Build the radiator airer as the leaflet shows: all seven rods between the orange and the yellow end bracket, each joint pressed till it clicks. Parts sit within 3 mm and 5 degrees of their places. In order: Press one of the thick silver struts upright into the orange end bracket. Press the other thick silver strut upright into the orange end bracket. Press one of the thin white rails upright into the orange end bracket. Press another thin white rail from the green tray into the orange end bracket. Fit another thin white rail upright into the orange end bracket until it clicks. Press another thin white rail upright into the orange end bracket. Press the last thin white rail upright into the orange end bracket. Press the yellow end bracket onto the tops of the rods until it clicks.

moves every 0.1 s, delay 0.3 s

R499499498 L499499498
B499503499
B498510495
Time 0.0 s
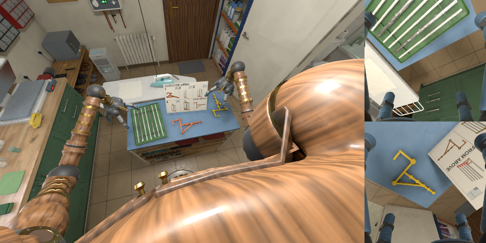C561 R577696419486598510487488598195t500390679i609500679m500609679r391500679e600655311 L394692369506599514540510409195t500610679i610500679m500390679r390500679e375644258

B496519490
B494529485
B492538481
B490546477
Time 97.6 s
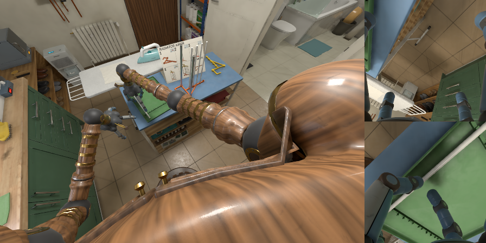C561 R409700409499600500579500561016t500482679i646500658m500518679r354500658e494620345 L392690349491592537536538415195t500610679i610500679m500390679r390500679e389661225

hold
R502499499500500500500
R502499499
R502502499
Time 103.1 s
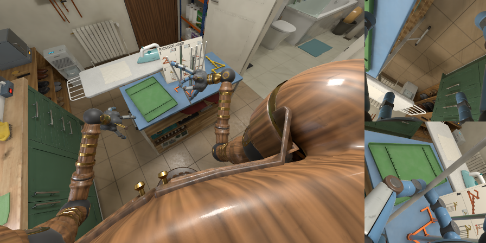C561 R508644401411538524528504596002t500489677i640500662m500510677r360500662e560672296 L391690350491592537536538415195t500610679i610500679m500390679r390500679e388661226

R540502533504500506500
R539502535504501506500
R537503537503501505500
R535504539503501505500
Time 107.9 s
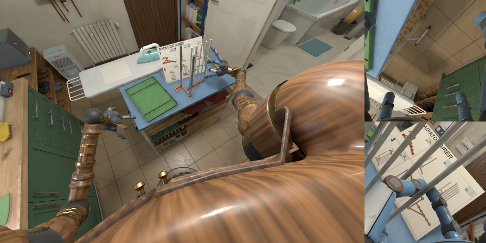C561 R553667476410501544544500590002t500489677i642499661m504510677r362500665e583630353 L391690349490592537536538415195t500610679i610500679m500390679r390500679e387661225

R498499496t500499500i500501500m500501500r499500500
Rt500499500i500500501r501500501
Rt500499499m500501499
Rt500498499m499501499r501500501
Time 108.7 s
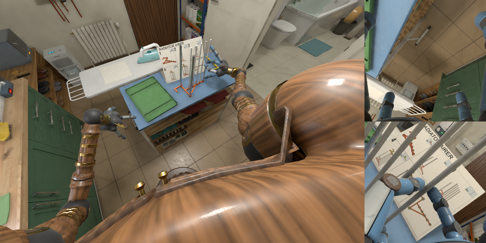C561 R553667476410501544544500590010t500485677i642499661m504514678r362501665e583631352 L391690349490592537536538415195t500610679i610500679m500390679r390500679e387661225

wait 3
Rr501499501
hold
R498497497
Rr499499499
hold
Rm501499500
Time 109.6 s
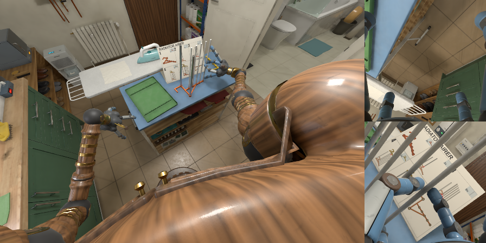C561 R553667476410501544544500590011t500485678i642499661m504515677r362500665e583632352 L391690349490592537536538415195t500610679i610500679m500390679r390500679e387661225

Rr499500499
R502498496r499500499 L500500498500500501500
R513498491r497500497 L500499497502499505500
R522498487500501500500r497501498 L500498495503498509500
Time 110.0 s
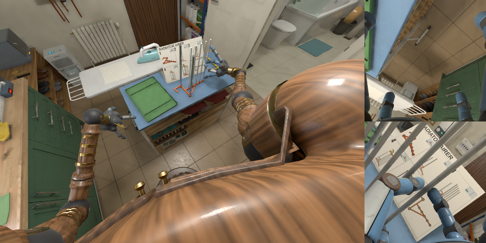C561 R552667475410501543543500590011t500485678i642499661m504515677r364500666e583632352 L391690349490592537536538415195t500610679i610500679m500390679r390500679e387661225

R520497487498503496500t500499500i501500499m499501500r495500496 L501497492503497512500
R512496489497504492500t500498501i503500498m497503501r491500493 L502497491503496512500
R508496490496505491500t500497501i503500497r491500492 L503496489503496513500
R507496488495506489500m497503501r492500493 L505495484503496514500
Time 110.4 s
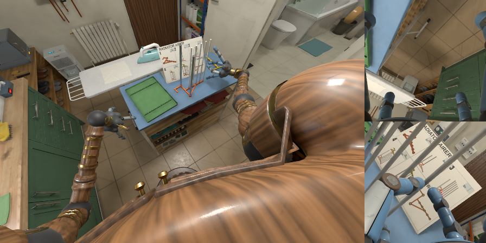C561 R560667472411503545545500589010t500484678i642499661m504515677r364500666e585637346 L391689348478589540533545417195t500610679i610500679m500390679r390500679e389662223

R508496485494508488500i503501497r495500496 L507495478504496515500
R508494481494509487500r495500496 L507495470504496517500
R508494478494509487500i505500496r496500496 L505496462503496517500
R507494475494508486500i505500496r498500498 L500499455503495516500
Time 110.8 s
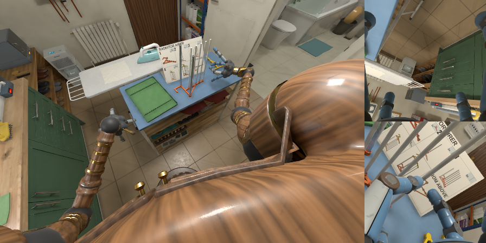C561 R564667467418522553554499584017t500482679i641500662m500518678r358500661e583649333 L392687341458580543527556422195t500610679i610500679m500390679r390500679e389662217

R507495473494509486500i502500498r497500498 L492503451502495514500
R505496471494509487500r496500496 L482504451501496511500
R505497469494509487500i501500499r498500498 L474504454500496508500
R504498467494509486500 L466504459499496505500
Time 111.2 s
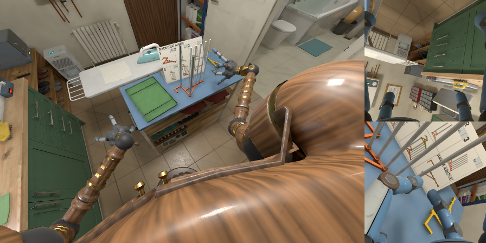C561 R568665458433544560565494576017t500482679i646500658m500518678r356500659e580659320 L392686323437565544517566427195t500610679i610500679m500390679r390500679e380656206

R504499465494509486500 L461502464498497503500
R504500464494509487500 L456498469498498502500
R504501464494510487500 L454494474498498500500
R504502463493510486500 L452490479498498499500
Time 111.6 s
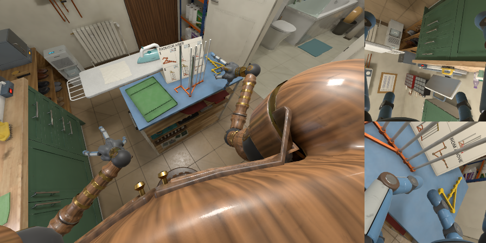C561 R571665444454561564573486566017t500482679i644500659m500518678r354500657e574666309 L378687306430558541514568428195t500610679i610500679m500390679r390500679e369644190

R504502461493510486500 L451487482498499497500
R504502460494510487500 L451484486497499496500
R504502459494510487500 L452481489497499495500
R505502459494511487500 L453478491497500493500
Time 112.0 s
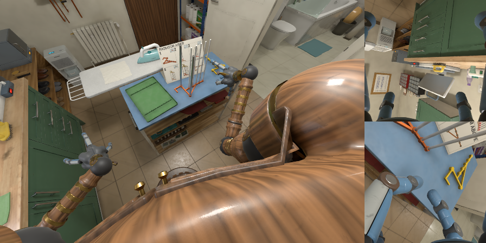C561 R574666428478574564580476556017t500482679i644500659m500518678r354500657e567670299 L357684296430561538517565426195t500610679i610500679m500390679r390500679e362629176

R506502461494510488500 L453475492496500491500
R506502468495508490500 L456475491495500489500e480455490
R505502478496506493500 L461477490495501487500e482454492
R503502489497503496500 L474483491495501489500
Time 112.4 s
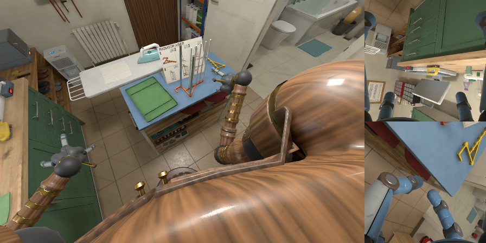C561 R578666410503580560582464544017t500482679i644500659m500518678r354500657e559674288 L336675292437570533524559423195t500610679i610500679m500390679r390500679e357614168

L487490493497500492500
L496495497499500495500
hold
hold
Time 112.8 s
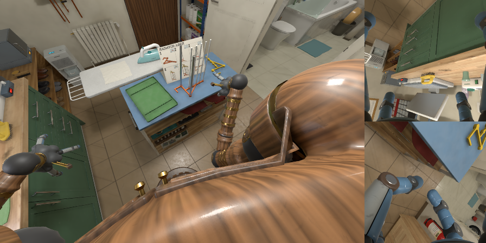C561 R579667404512582556582460541017t500482679i644500659m500518678r354500657e557674285 L324668288449581529533549419195t500610679i610500679m500390679r390500679e351599165

hold
hold
hold
R502501500 L502499499
R503502501
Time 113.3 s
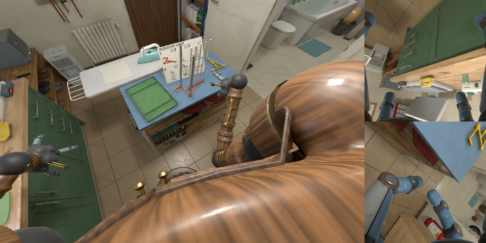C561 R579667404512582556582460541017t500482679i644500659m500518678r354500657e557674285 L323668288451582529533548419195t500610679i610500679m500390679r390500679e351598165

R503502501
L502499500
hold
hold
hold
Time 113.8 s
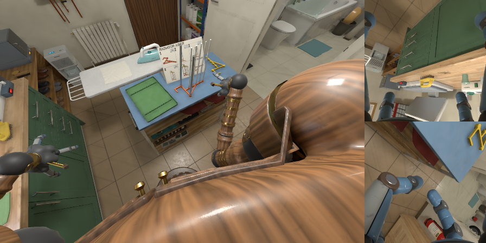C561 R579668405512582556582460541017t500482679i644500659m500518678r354500657e557674285 L324668288451582529533548419195t500610679i610500679m500390679r390500679e351598165

B501497500
B504491500
B508482500
B512473500
B515465500
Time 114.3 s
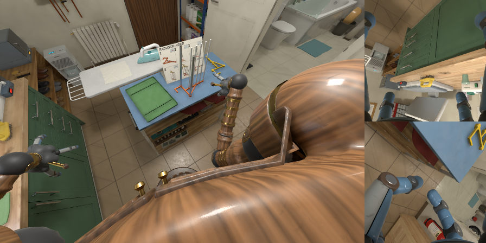C561 R580667405512582556582460541017t500482679i644500659m500518678r354500657e558674286 L324668288451582529533548419195t500610679i610500679m500390679r390500679e352598166

B518458501
B521452501
B523447500
B525443500
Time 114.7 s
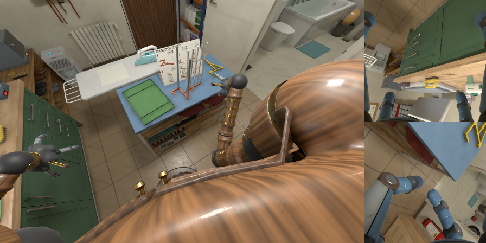C561 R580668405512582556582460541017t500482679i644500659m500518678r354500657e559674288 L324668289451582529533548419195t500610679i610500679m500390679r390500679e353598168

B526440501
B527438501
B527438500
B527438500
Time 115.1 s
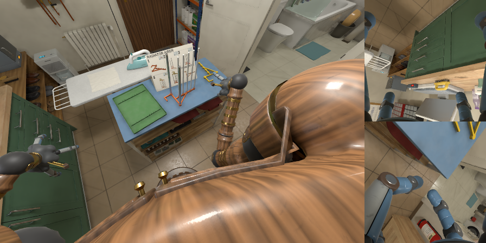C561 R580668405512582556582460541017t500482679i644500659m500518678r354500657e560674288 L324668289451582529533548419195t500610679i610500679m500390679r390500679e354598168

B526440500
B525443501
B523448501
B521453500
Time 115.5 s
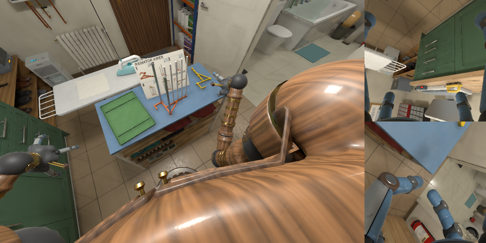C561 R579668404512582556582460541017t500482679i644500659m500518678r354500657e559674287 L324668288451582529533548419195t500610679i610500679m500390679r390500679e353598167

B518459500
B515466500
L500499498500500500500 B511474500
B508482500
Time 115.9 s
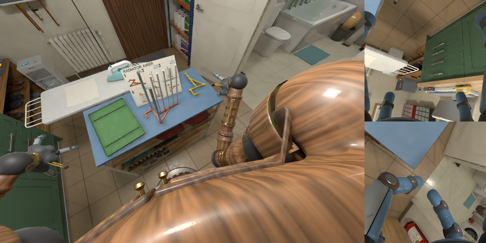C561 R579668404512582556582460541017t500482679i644500659m500518678r354500657e558674286 L323668288451582529533548419195t500610679i610500679m500390679r390500679e352598166

B504491500
hold
hold
hold
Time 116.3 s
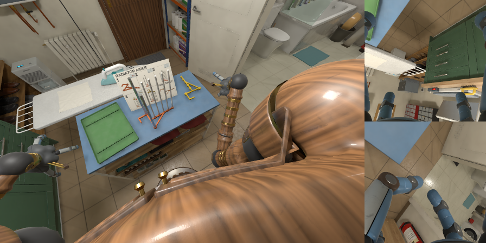C561 R579668404511582556582461541017t500482679i644500659m500518678r354500657e556674284 L323668288450582528533548419195t500610679i610500679m500390679r390500679e350598164

hold
L502499501
hold
hold
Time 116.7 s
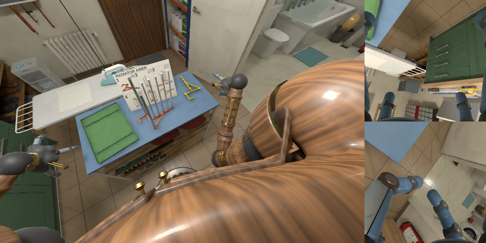C561 R580667405512582556582460541017t500482679i644500659m500518678r354500657e557674285 L324668288451582528533548419195t500610679i610500679m500390679r390500679e351598165

hold
hold
Rt500495502i500500499m500505502r502500501
Rt500473508i492500506m500527508r510500508
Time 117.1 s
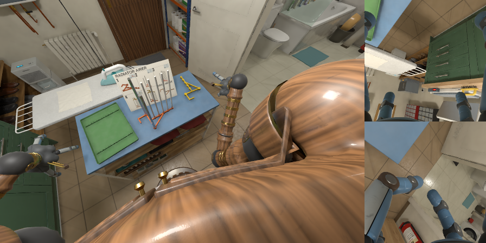C561 R579668404512582556582460541017t500482679i644500659m500518678r354500657e557674285 L324668288451582528533548419195t500610679i610500679m500390679r390500679e351598165

Rt500443508i480500513m500559508r522500515
Rt500426500i473500515m500576500r530500518
Rt500442494i478500510m500564493r526500514
Rt500465491i487500504m500538491
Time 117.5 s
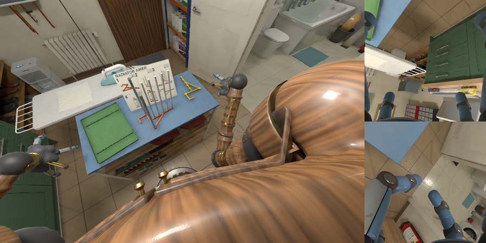C561 R580668405512582556582460541051t500464685i636500666m500534684r360500662e557674285 L324668288451582528533548419195t500610679i610500679m500390679r390500679e351598165

Rt500486495
hold
Rr501500500
hold
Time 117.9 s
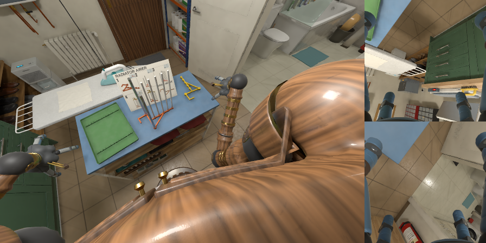C561 R580668405512582556582460541194t500393680i610500679m500607680r389500679e557674285 L324668288451582528533548419195t500610679i610500679m500390679r390500679e351598165

R497502504500497499500t500511500i495500500m500494500r506500500
R489507510500493498500t500513500i489500500m500489500r511500500
R481510516499488497500t500511500i489500500m500488500r511500500
R477512520499484496500t500506499i490500499m500489499r511500499
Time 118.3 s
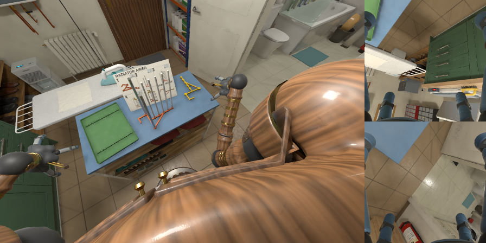C561 R579668405512582556582460542195t500391679i609500679m500609679r391500679e557674285 L324668288451582528533548419195t500610679i610500679m500390679r390500679e351598165

R476512521499482495500t500504500i490500500m500489500r511500500
R476510520499482495500t500504500i489500500m500488500r511500500
R477509519499482495500t500506500i488500500m500488500r512500500
R478509519499482495500t500507500i489500500m500488500r511500500
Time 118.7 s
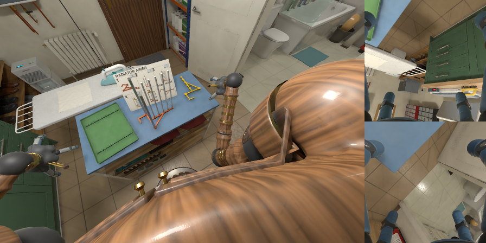C561 R569673414504583556567456560166t500406679i593500679m500592679r408500679e558674288 L324668288451582528533548419195t500610679i610500679m500390679r390500679e351598165

R479508518498482495500t500508500i489500500m500488500r511500500
R480508517498482495500t500508500i488500500m500488500r512500500
R480508516498482496500t500509500i489500500m500488500r512500500
R480508516498482496500t500509500i488500500m500488500r512500500
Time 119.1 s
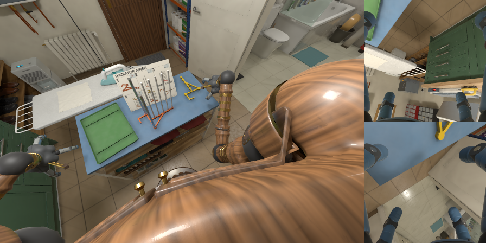C561 R559677421497584555547453575146t500413679i581500679m500579679r420500679e560672295 L324668288451582528533548419195t500610679i610500679m500390679r390500679e351598165

R481508516497483495500t500509500i488500500m500488500r512500500
R482507515497483495500t500509500i488500500m500488500r512500500
R481507514497482495500t500511500i488500500m500488500r512500500
R482507514497482495500t500512500i488500500m500488500r512500500e509490524
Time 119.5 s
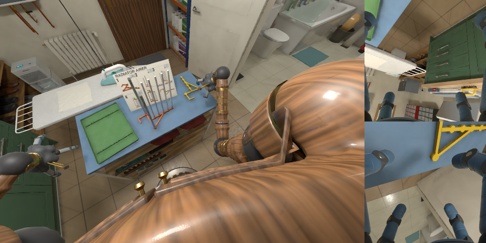C561 R549681429489586549521453586120t500424679i567500679m500564679r434500679e562669304 L324668288451582528533548419195t500610679i610500679m500390679r390500679e351598165

R483507514497483495500t500512500i487500500m500488500r513500500
R484507514497483495500t500512500i487500500m500488500r513500500
R483507514497482495500t500513500i487500500m500488500r513500500
R484507514497482495500t500513500i487500500m500488500r513500500
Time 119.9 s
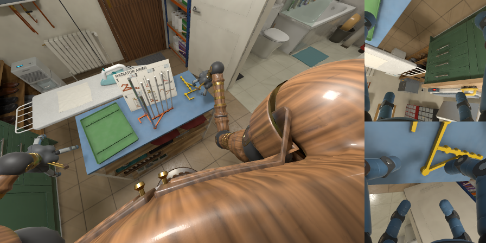C561 R541684435484590541493457590092t500438679i552500679m500550679r449500679e565665314 L324668288451582528533548419195t500610679i610500679m500390679r390500679e351598164

R485507513496483495500t500513500i487500500m500487500r513500500
R486507512496483494500t500513500i487500500m500487500r513500500
R486507512496483494500t500513499i493500499m500494499r507500499
R487507511496483495500t500513499i494500499m500495499r505500499
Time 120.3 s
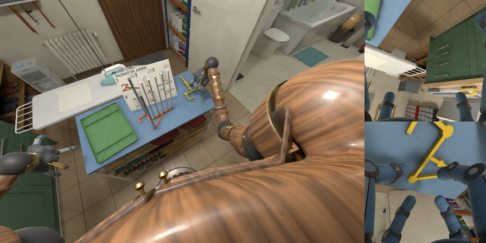C561 R533688441482593532465464586061t500455679i537500679m500535679r464500679e567659326 L324668288451582528533548419195t500610679i610500679m500390679r390500679e351598164

R488507511496483495500t500503498i493500497m500493497r507500497
R489507510497483494500t500512494i477500489m500477489r523500489
R490507509497483494500t500503501i500500501m500500501r500500501
R491508508496483494500t500500502i506500503r493500503
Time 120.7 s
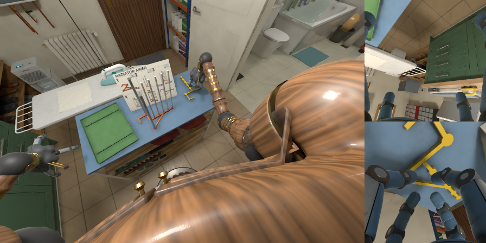C561 R526692446484597520440474576035t500471678i526500679m500526679r474500679e567651337 L324668288451582528533548419195t500610679i610500679m500390679r390500679e351598164

R492508507496483494500t500498503
R494508506496483494500
R496508504496483494500
R498508503496484494500
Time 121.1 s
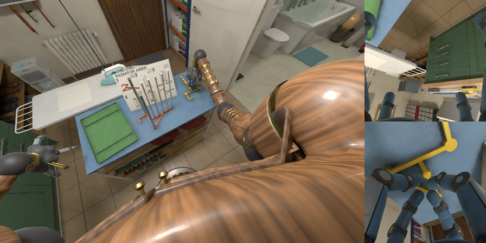C561 R521696450489599511420485558028t500474678i522500678m500522678r478500678e564643347 L324668288451582528533548419195t500610679i610500679m500390679r390500679e351598164

R499507501496486495500
R499504500497489496500
R500502500499493498500
R501500500500497499500
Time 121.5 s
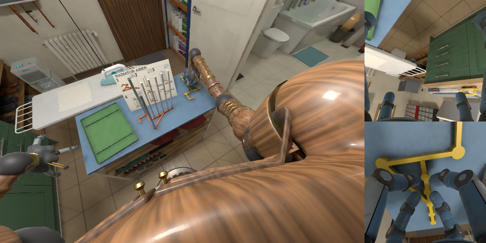C561 R520700452497600502407497537030t500475679i524500678m500524679r475500679e561636354 L324668288451582528533548419195t500610679i610500679m500390679r390500679e351598164

hold
hold
hold
hold
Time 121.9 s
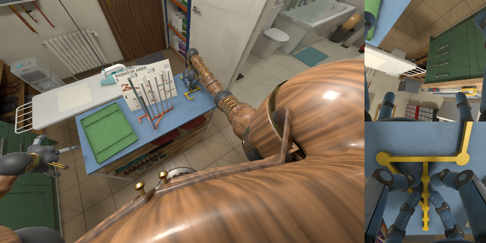C561 R520701452501600500404500528030t500475679i524500678m500524679r475500679e560634355 L324668288451582528533548419195t500610679i610500679m500390679r390500679e351598164

R501507498500500501500e500498502
R500515498
R501515498
R501512499
R502510499
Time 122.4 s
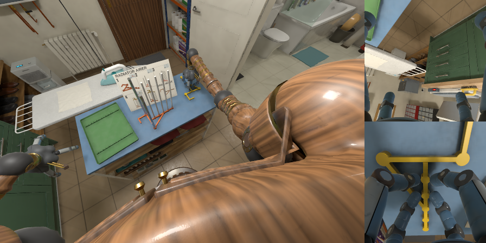C561 R520703452500600500404500529030t500475679i524500678m500524679r475500679e560635355 L324668288451582528533548419195t500610679i610500679m500390679r390500679e351598164

R501509499
R501505500
hold
Rr497500502
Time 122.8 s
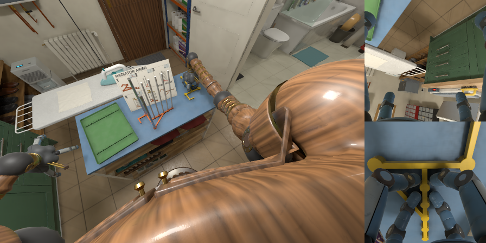C561 R520709451500600500404500529030t500475679i524500678m500524679r476500678e559635355 L324668288451582528533548419195t500610679i610500679m500390679r390500679e351598164

Rt500502501i498500501m500497500r500500502
R502501499t500504500i496500500m500495500r502500501
Rt500505500i495500500m500494500r503500501
Rt500506500i494500500m500494500r499500501
Rt500505500i495500500m500494500r498500500
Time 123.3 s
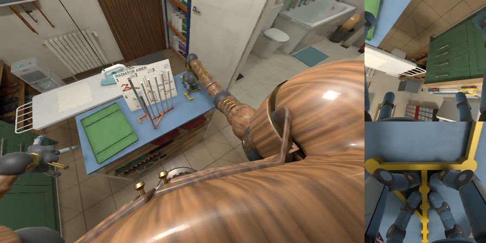C561 R519710452500600500404500529027t500476679i524500679m500523679r478500678e559636355 L324668288451582528533548419195t500610679i610500679m500390679r390500679e351598164

Rt500501500i494500500m500497500
Rt500505497i493500496m500492496r507500497
Rt500514492i481500488m500480487r520500490
Rt500522486i470499478m499468477r532500480
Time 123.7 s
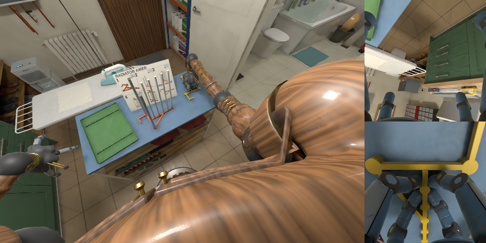C561 R519710452500600500404500528017t500481680i518500680m500518680r479500678e559636355 L324668288451582528533548419195t500610679i610500679m500390679r390500679e351598164

Rt500522486i470499479
Rt500516490i477499485m499476484r520502488
hold
Ri477498485r520503488
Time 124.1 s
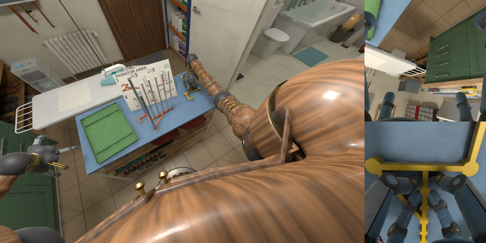C561 R520710451500600500404500529012t500483678i516501678m500515678r484499677e559636354 L324668288451582528533548419195t500610679i610500679m500390679r390500679e351598164

hold
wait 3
R501498499
hold
hold
